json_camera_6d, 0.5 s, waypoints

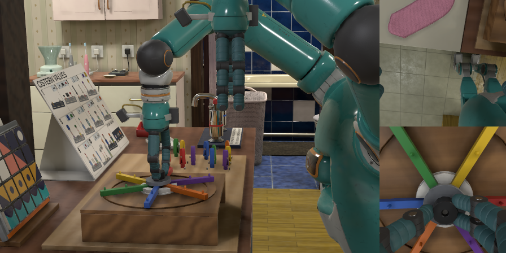R -66 91 1257, 2 98 21, 12 -21 97, 18, tips 0 -17 145, 12 18 146, -12 18 147. L 62 -52 935, 2 98 21, 5 -21 98, 126, tips 0 75 145, 12 -74 147, -12 -74 147. Base. Camera 466, -2 -98 -20
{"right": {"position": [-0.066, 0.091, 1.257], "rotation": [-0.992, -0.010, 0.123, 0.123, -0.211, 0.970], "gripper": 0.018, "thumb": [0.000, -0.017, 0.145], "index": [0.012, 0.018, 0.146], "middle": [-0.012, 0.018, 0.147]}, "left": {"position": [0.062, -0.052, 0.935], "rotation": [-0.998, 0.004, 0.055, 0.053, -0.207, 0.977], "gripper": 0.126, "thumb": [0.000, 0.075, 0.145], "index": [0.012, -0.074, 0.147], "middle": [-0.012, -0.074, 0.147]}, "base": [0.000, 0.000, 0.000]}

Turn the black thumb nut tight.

{"right": {"position": [-0.065, 0.090, 1.256], "rotation": [-0.974, 0.066, -0.216, -0.225, -0.201, 0.953], "gripper": 0.030, "thumb": [0.000, -0.024, 0.146], "index": [0.012, 0.024, 0.146], "middle": [-0.012, 0.025, 0.147]}, "left": {"position": [0.062, -0.052, 0.935], "rotation": [-0.998, 0.004, 0.055, 0.053, -0.207, 0.977], "gripper": 0.126, "thumb": [0.000, 0.075, 0.145], "index": [0.012, -0.074, 0.147], "middle": [-0.012, -0.074, 0.147]}, "base": [0.000, 0.000, 0.000]}
